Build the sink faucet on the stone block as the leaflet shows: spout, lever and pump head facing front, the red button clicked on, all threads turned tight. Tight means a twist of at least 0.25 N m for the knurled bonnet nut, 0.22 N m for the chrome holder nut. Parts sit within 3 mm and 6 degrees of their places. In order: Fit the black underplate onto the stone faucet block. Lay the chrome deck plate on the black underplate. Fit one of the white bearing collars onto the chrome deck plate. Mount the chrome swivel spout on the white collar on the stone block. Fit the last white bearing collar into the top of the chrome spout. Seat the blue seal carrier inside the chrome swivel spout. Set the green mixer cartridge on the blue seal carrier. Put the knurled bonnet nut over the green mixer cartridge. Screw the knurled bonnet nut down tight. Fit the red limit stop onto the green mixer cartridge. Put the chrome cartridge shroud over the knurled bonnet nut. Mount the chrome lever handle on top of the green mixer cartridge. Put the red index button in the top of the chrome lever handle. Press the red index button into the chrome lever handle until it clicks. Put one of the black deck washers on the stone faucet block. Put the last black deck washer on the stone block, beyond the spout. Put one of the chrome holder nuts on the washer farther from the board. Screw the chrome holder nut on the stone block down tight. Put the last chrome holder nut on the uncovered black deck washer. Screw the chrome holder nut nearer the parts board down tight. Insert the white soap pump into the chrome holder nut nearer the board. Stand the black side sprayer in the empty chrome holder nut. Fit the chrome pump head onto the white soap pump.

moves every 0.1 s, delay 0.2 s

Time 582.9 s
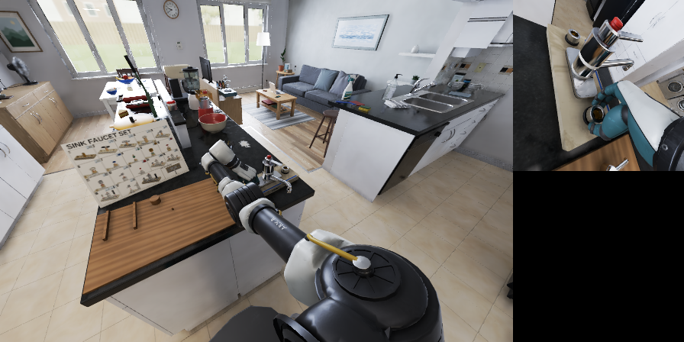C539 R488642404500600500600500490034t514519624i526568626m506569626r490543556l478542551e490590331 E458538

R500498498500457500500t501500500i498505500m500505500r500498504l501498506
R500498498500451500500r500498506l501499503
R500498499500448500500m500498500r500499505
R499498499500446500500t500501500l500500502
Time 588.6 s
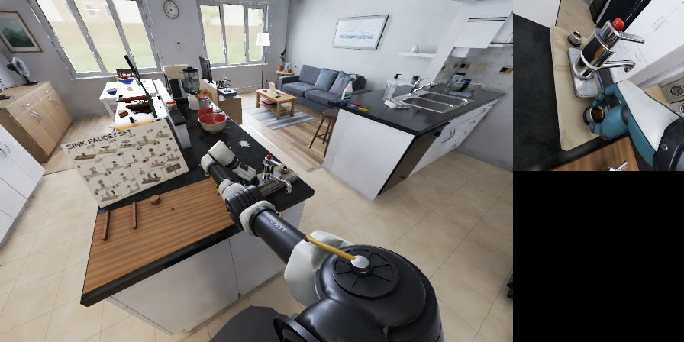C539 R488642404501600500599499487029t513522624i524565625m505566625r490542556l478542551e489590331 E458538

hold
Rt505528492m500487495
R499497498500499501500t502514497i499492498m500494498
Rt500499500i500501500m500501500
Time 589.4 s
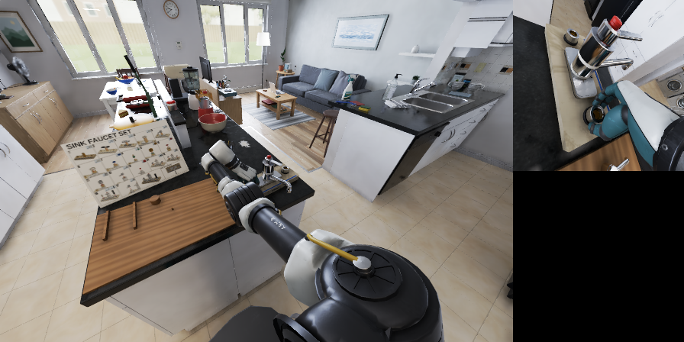C539 R488642404501600500599499487033t514519624i524568626m505568625r490543555l478542550e490590331 E458538

R500499497500465500500t501499500i500506499r500498507l501498506
R500498498500457500500m501502500l501499503
R500498498500451500500
R500498499500447500500r500500502l500500502
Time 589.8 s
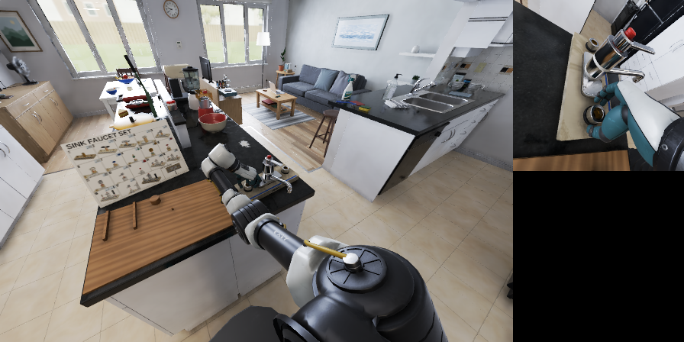C539 R488642403500600500597500524049t515514624i524577625m506579625r490541561l478540555e494602325 E458538

R500498499500446500500m500499500r500500502
R500498500500445500500r500500502
R499498500500446500500r500500502l500500502
R498498499500446501500r500500502
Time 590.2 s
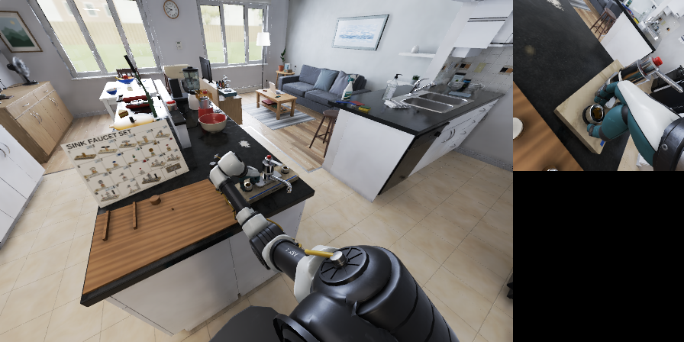C539 R488642404500600499555501583047t515516624i524577625m507578625r490540564l478540557e507618316 E458538

R498498498500445501500
R499498498500445501500l501499501
R499498499500446501500
R499498499500445501500
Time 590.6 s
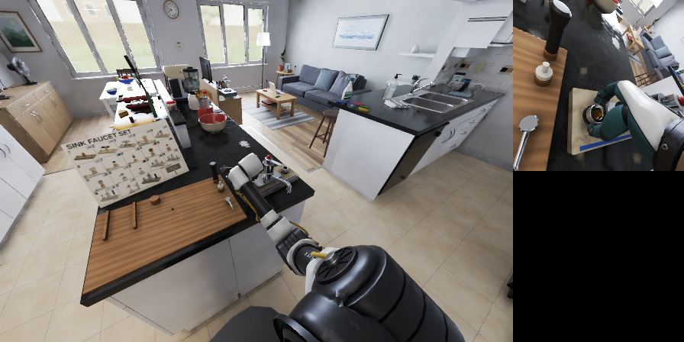C539 R487642404501600500482500598046t515516624i524577625m506578625r490540566l478540559e526622314 E458538

R499497499499446501500
R500497499499448501500
R499497499499451502500
R499497499499455502500
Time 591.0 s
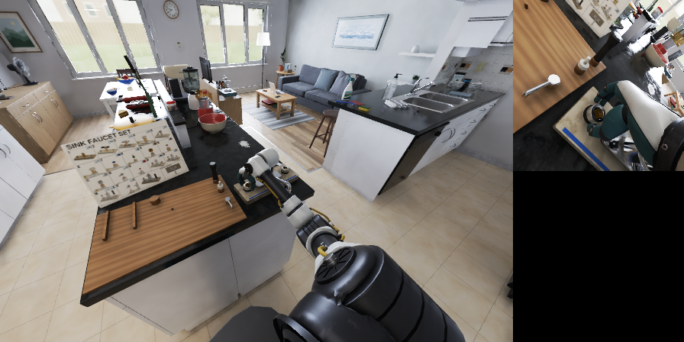C539 R486642403502600500419501559046t515516624i524577625m506578625r490540566l479539559e542615321 E458538

R500497499499463501500
R500497498500479501500
hold
R501498498500499500500
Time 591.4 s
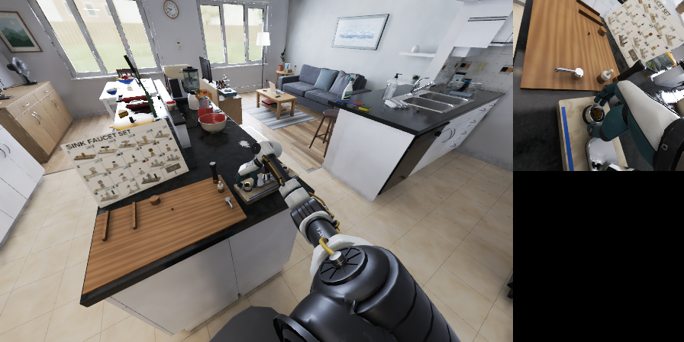C539 R486642403500600500400500506046t515516624i524577625m506578625r490540566l479539559e537606330 E458538

hold
hold
R499498498t500502500i500499500m500498500
Rt500505500i500496500m500495500
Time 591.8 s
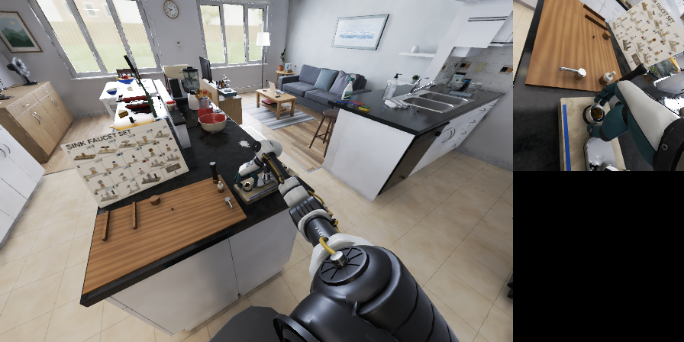C539 R487642403500600500400500503046t515516624i524577625m506578625r490540566l479539559e536605331 E458538

hold
Rt500504500i500496500m500495500
Rt500499500i500496500m500495500
Rm500495500
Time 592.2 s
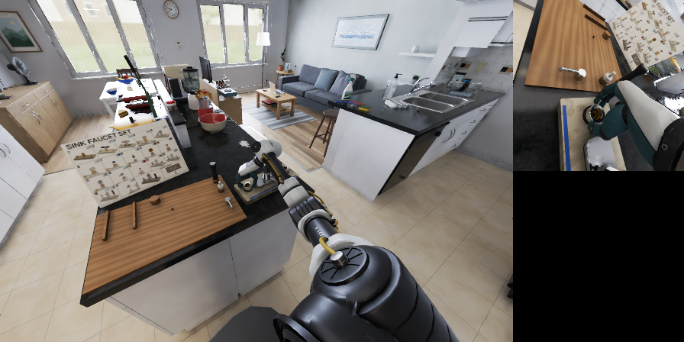C539 R486642403500600500400500503039t515519624i524574625m506573625r490540566l479539559e536605331 E458538

Ri500497500m500495500
Ri500497500m500495500
Ri500497501m500501500
Ri500497500
Ri500496500
Ri500495500
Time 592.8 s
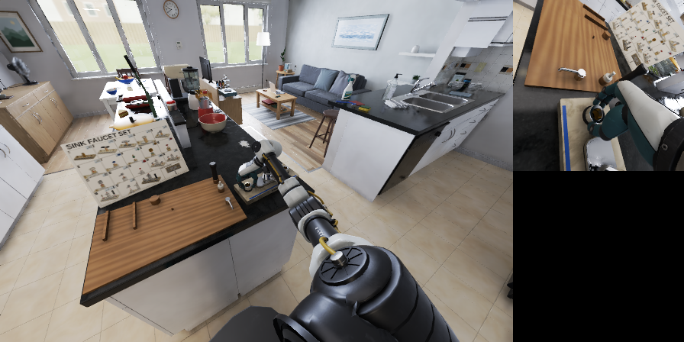C539 R486642403500600500400500503035t515518624i524568625m506568626r490540566l479539559e536605331 E458538

Rt501509499i499496499m500495499r500500499
Rt502521496i498491497m499490497r500500497l500500498
Rt502527493i498488496m499487495
R500498499500511500500t502521495i498489497m500491497r500500497l501500497
R500498499500526500500t502522495i498488497m500489497r500500497
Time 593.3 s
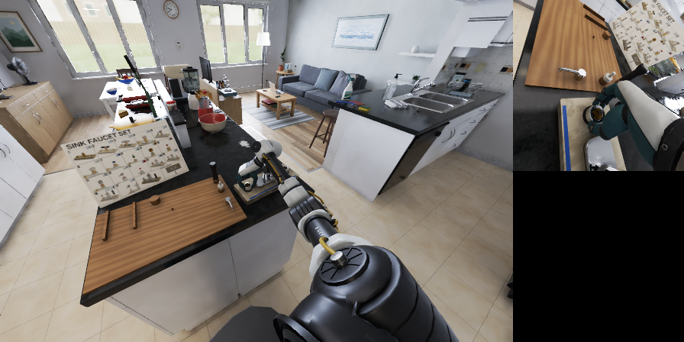C539 R486642403500600500400500503030t515521624i524566625m506567625r490540564l479539558e536605331 E458538

R500498499500539500500t502522494i498487496m500489496r500500497l501501497
R501498499500546500500r500500497
R500499499500550500500t502526493i498485496m500487495r500500497l500500498
R500499499501552500500t503529491i497484495m500486494l500500498
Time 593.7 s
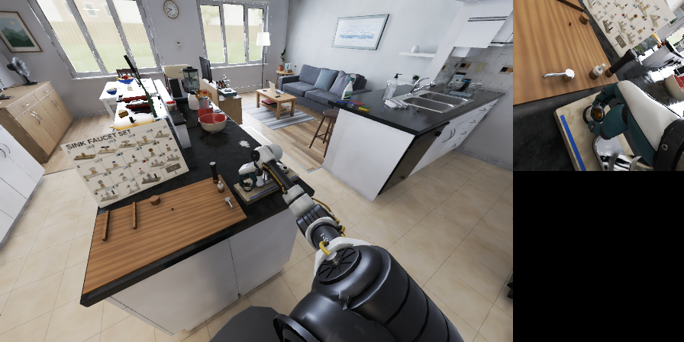C539 R487642403500600500409500541029t515522624i524566625m506567625r490540561l479540555e542609326 E458538

R500498499501554499500t503530490m499485494r500501497l500500498
R501498499500556499500
R501498499500556499500i498484494l500501499
R501498499500556499500
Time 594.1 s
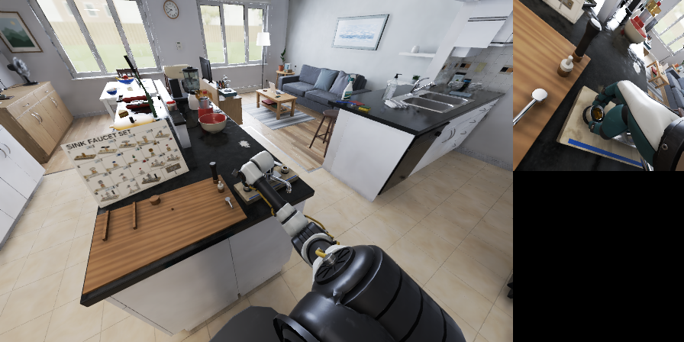C539 R487642404500600500460500592029t514522624i524566625m506567625r491541558l479540553e538619317 E458538

R501498499500556499500r499501499l500501499
R501498498500556499500
R500498498500555499500
R500498498500555499500t504530490r500502499l500501499
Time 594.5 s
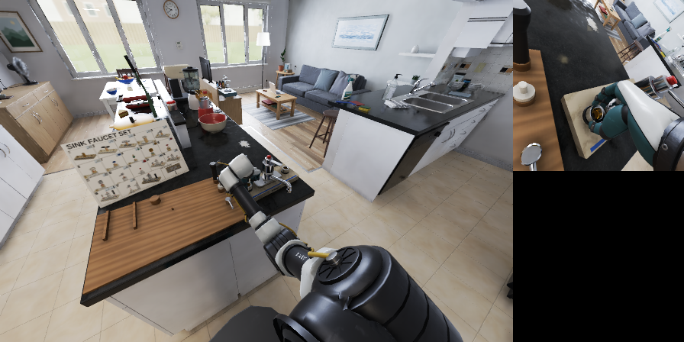C539 R487642404499600500536500593028t514522624i525565625m505566625r490541557l479541552e517622314 E458538

R500498498500553499500t504527492i497486496m500487495
R500498498500551500500t505530490i496484495m500486494
R500498498500547500500
R500498498500540500500
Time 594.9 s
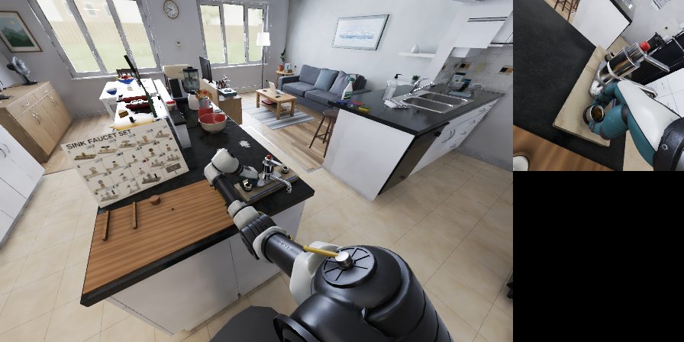C539 R488642404500600500590500543028t513522624i525566625m505566625r490543556l478542551e500612320 E458538

R499498498500533500500
R500498498500523500500
hold
hold
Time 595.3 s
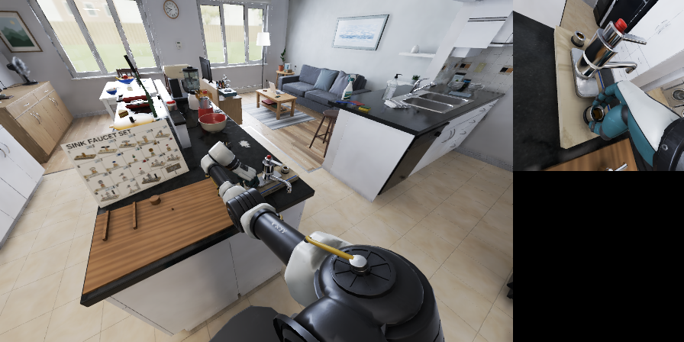C539 R488642403501600500599499488028t514523624i524566625m505567625r490543556l478542551e490590330 E458538

R500498498500500501500t504521494i498487496m501489496
Rt505524494i498486496m501488496
Rt504521495i498487496m501490496
Rt503516496i498491497m500492497
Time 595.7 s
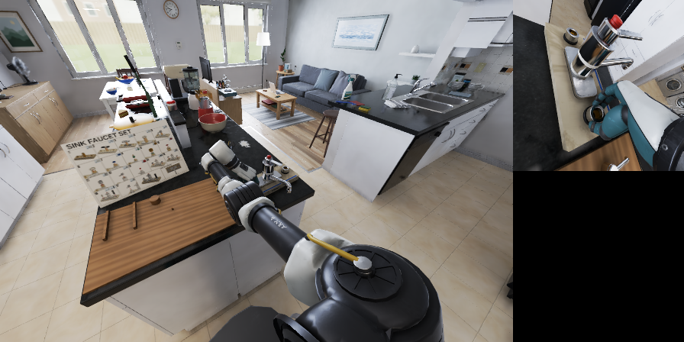C539 R488642403500600500599500486029t514522624i524566625m506567625r490543556l478542551e489589331 E458538

Rt500505499i499497499m500498499
R499498498500499500500t500499500i500501500m499501500
Rt500497500i500503500m500503500
R500498498500496500500t500495500i500506500m500505500
R500498499500485500500t501492500i499511500m500510500r500499502l500499501
R500498498500475500500t501496500i499509500m500509500r500498506l501498505
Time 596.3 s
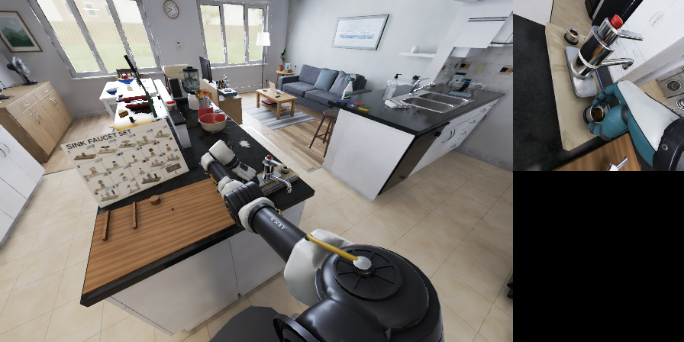C539 R488642403500600500599500488036t514519624i524570625m506571625r490543556l478542551e490591330 E458538

R500499498500465500500t501499500i500504500m500505500r500498504l501497505
R501498498500457500500m501500500r500498507l501498506
R501499499500451500500
R500498499500447500500t500501500r500499505l500500503
